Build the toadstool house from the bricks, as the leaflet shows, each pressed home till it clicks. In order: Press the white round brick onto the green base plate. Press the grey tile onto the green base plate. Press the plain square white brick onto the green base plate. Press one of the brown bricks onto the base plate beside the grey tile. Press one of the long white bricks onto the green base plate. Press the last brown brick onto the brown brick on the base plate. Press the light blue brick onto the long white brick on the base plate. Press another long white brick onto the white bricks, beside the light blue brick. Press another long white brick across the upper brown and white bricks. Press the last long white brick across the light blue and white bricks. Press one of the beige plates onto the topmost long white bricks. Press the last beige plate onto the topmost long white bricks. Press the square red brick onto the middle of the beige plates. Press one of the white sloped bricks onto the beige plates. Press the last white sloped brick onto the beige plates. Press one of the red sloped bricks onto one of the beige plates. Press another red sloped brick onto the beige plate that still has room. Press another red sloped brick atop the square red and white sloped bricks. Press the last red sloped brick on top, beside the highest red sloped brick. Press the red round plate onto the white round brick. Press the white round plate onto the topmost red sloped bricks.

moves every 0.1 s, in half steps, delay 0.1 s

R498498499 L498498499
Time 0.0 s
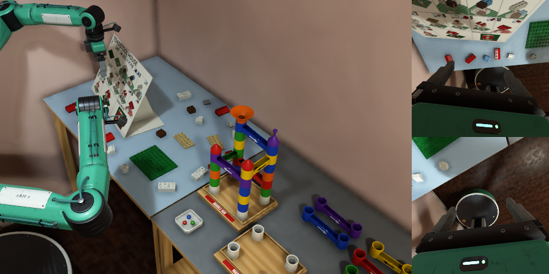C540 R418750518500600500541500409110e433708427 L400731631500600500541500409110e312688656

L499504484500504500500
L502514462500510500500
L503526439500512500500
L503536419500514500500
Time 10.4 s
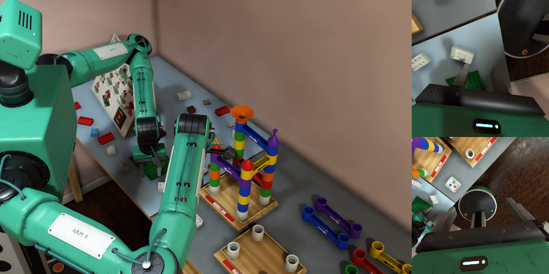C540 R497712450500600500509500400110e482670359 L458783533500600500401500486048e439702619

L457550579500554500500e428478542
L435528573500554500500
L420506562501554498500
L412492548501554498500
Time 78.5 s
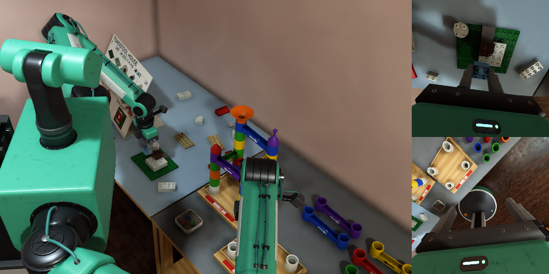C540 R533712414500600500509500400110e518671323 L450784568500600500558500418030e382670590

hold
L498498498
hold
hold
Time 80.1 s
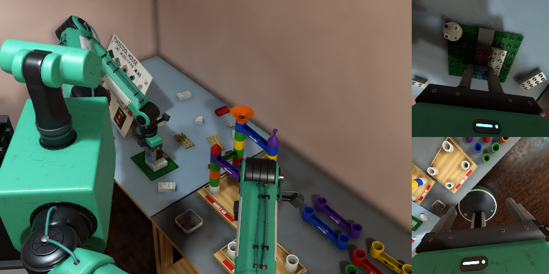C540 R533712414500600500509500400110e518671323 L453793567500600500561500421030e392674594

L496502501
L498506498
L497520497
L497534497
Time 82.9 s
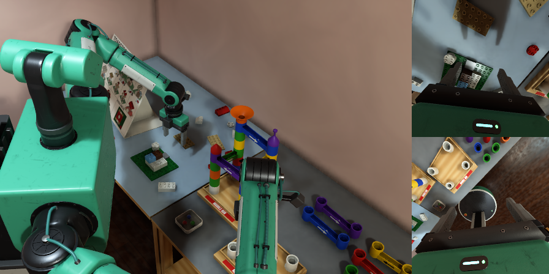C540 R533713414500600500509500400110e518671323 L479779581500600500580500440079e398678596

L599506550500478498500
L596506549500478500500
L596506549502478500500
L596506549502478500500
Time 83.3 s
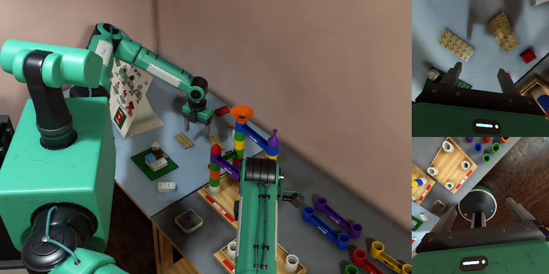C540 R533712414500600500509500400110e518671323 L501781592499600499589500454079e417682599

L597506551502478498500e597514495
L597506551502478498500
L599506550502478498500
L596510549502478500500
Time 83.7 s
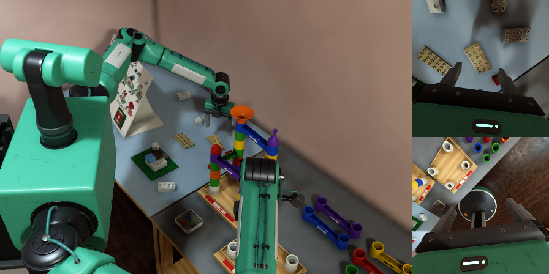C540 R533712414500600500509500400110e518670322 L523783604500600500595500470079e437685598

L590516546502476500500
L578522540502478500500
L555528529502478500500
L530530516502480500500e558524473
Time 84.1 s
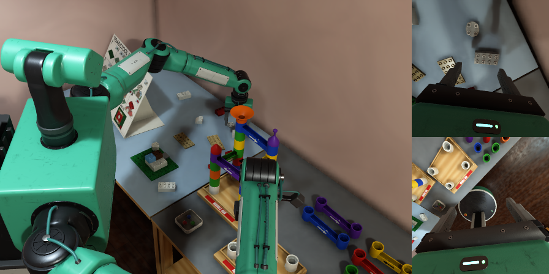C540 R533712414500600500509500400110e518671322 L540787613500600500599500485079e458692592

L512518508502488498500
hold
hold
hold
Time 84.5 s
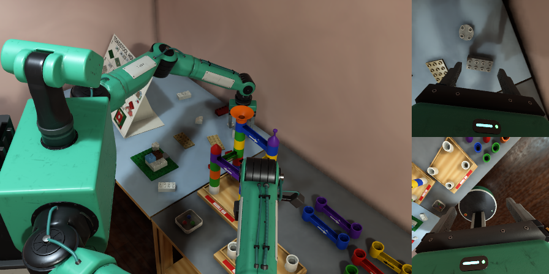C540 R533712414500600500509500400110e518671322 L544791615500600500600500495079e464695589

L495510497
L493524495
L493536497
L496536499
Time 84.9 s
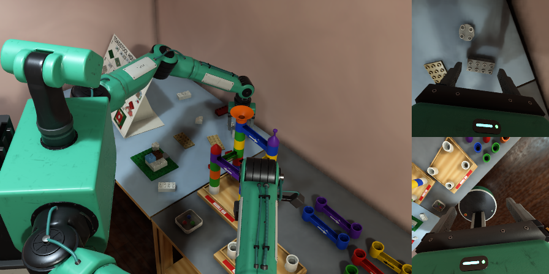C540 R533712414500600500509500400110e518671322 L544795615500600500600500494079e465696588

L497526497
L500510498
hold
hold
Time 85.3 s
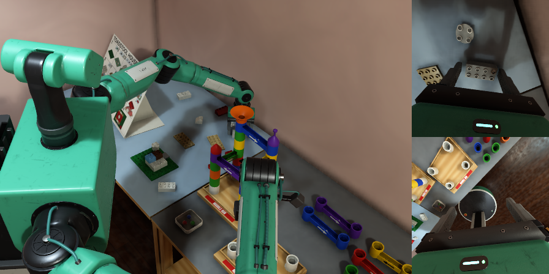C540 R533712414500600500509500400110e518671322 L544800615500600500600500494079e467700587

L497496497500500500473
hold
hold
hold
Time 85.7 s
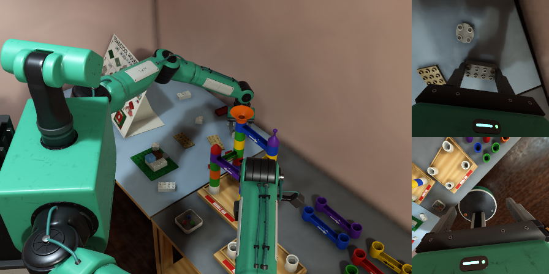C540 R533712414500600500509500400110e518671322 L544800615500600500600500494062e467700587

L498492498
L498462498
L495434497500498500500
L481428488500492500500
L462440475500486500500e455460526
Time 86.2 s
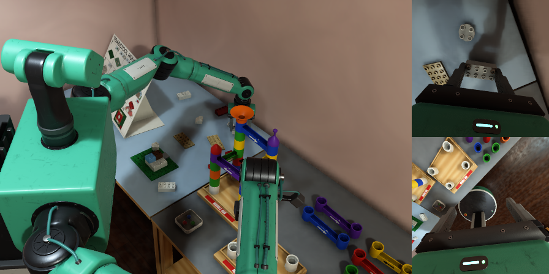C540 R533712414500600500509500400110e518671322 L543793615500600500600500495062e464696589

L439458462500482500500
L420472450500480500500
L410484444500480500500
L410490442498480500500
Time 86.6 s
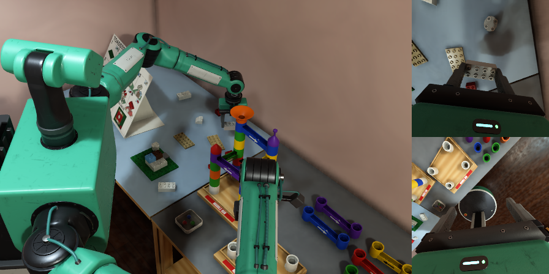C540 R533712414500600500509500400110e518671322 L531784607501600501600499507062e448688596

L410492442498480502500
L410494444498482502500
L412494443498482500500
L410496442500480500500
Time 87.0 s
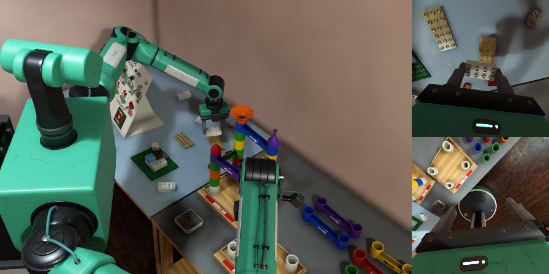C540 R533712414500600500509500400110e518671322 L512782595500600501598500522062e429684599

L410494442500480500500
L410494444498482500500
L410494444498482500500
Re502502502 L412496443500480500500e435490492
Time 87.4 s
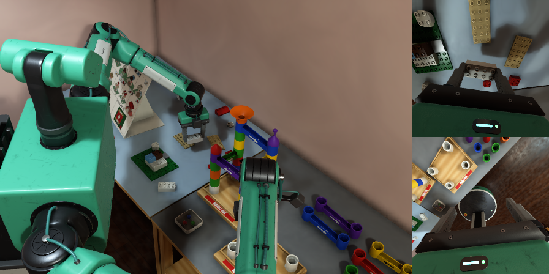C540 R533712414500600500509500400110e518671322 L493782583500600500593499536062e413681599

L410496444500480502500
L412498445500482500500
L415506447498482500500
L426512453498480500500
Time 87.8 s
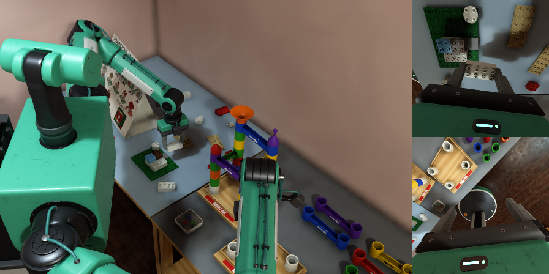C540 R533712414500600500509500400110e518671322 L474781571501600501587499549062e398678596

L446522467500480502500
L469526478500482500500
L485518489
L495504495500498500500
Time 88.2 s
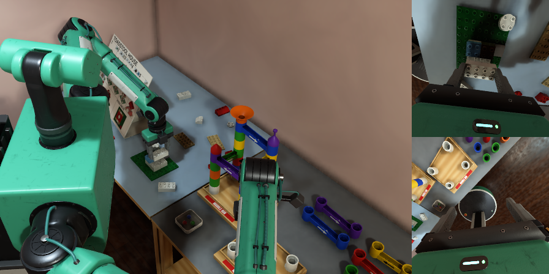C540 R533712414500600500509500400110e518671323 L462785564500600500580500560062e394676595

hold
hold
L498500498
L498506498
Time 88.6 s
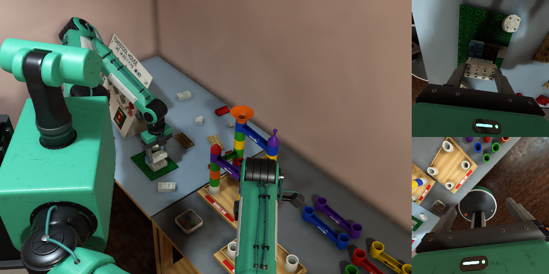C540 R533712414500600500509500400110e518671323 L461787563500600500578500562062e394676595

L498518498
L498526498
L496522501
L497514503
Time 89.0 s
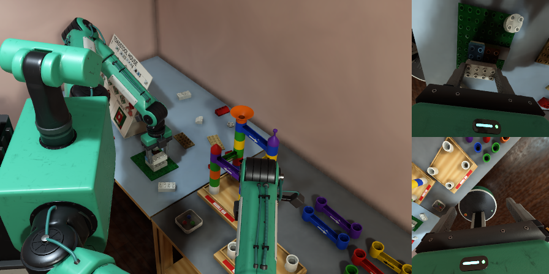C540 R533712414500600500509500400110e518671323 L461790563500600500579500562062e397677596

L494508501
L493504497
L498500498
L500500500
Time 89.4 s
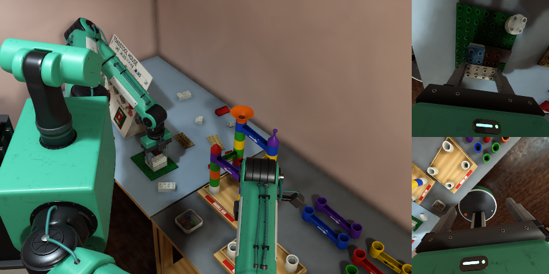C540 R533712414500600500509500400110e518671323 L460793563501600500579499562062e398677596

L500502500
L498502498
hold
L500506498
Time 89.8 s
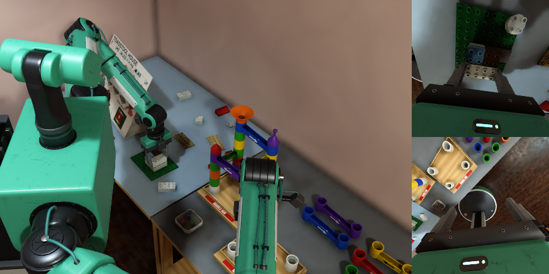C540 R533712414500600500509500400110e518671323 L460793563501600500579499562062e398677596

L500522498
L500536498
L498534498
hold
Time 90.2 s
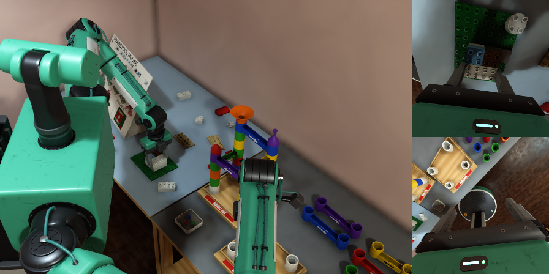C540 R533712413500600500509500400110e518671323 L461794563501600501578499562062e400677597

hold
hold
L498514498e507510503
L498500498e493508497
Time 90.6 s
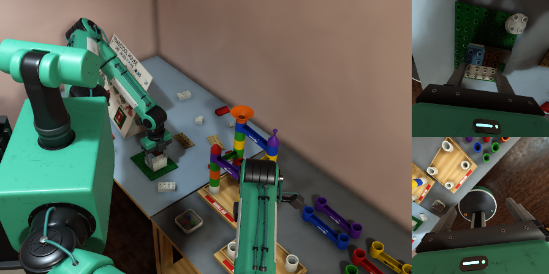C540 R533713413500600500509500400110e518671323 L461794563501600501578499562062e400677597

L498498498
L498498498498500500512
hold
hold
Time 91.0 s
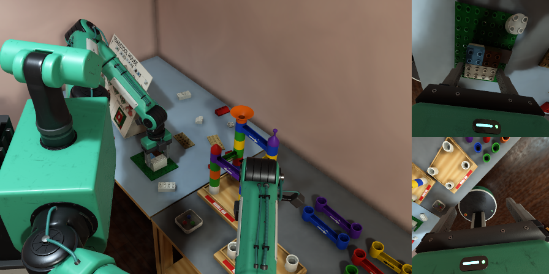C540 R533712414500600500509500400110e518671323 L461794563500600500578500562073e398678596

hold
L500492498
L500462498
L499432496502504500500
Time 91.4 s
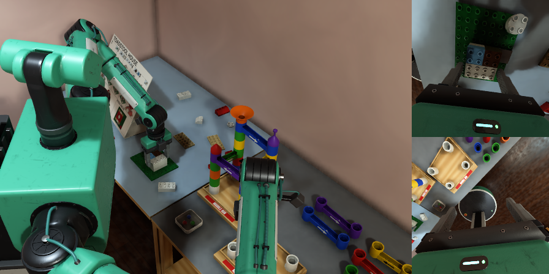C540 R533712414500600500509500400110e518671323 L461793563500600500578500562074e398678596

L499432488502516500500
L505452476500526500505
L518480453500532500500
L528502431500534500500
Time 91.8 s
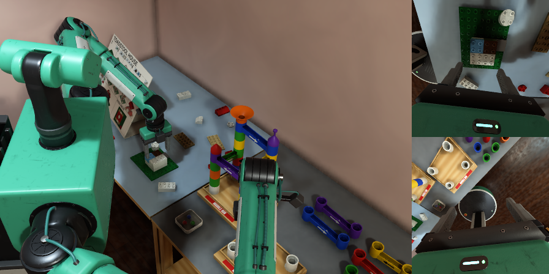C540 R533712414500600500509500400110e518671323 L462780560500600500586499551079e391675594

L531514418500534502500
L531520416500532500500
L526524423500532500500
L522528434500532500500
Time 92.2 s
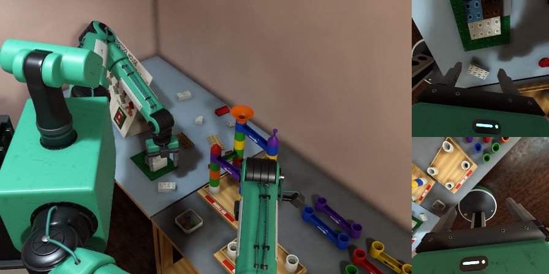C540 R533712414500600500509500400110e518671323 L468784545500600500595500531079e409681598

L515532454500534500500
L507532476500532500500
L500520492500518500500
L499504496500506498500
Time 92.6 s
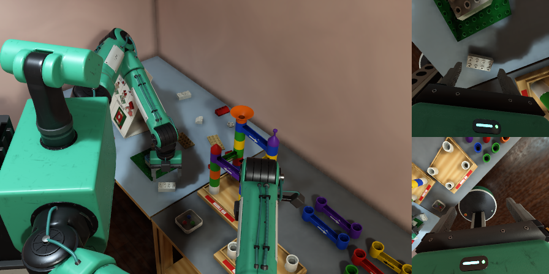C540 R533712414500600500509500400110e518671323 L472790535500600501600500506079e426687599

L498498498
hold
L498500500
L498512500
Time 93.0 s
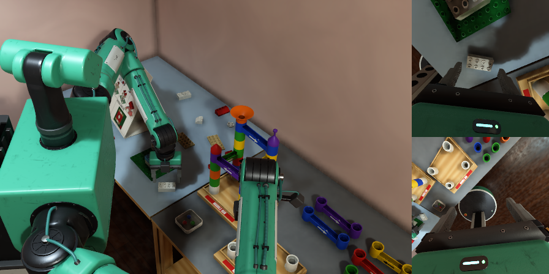C540 R533712414500600500509500400110e518671323 L472791535500600500600500503079e426687599

L494524499
L494534499e528508498
L498538498500500500500e530512498
L500526498e520512498
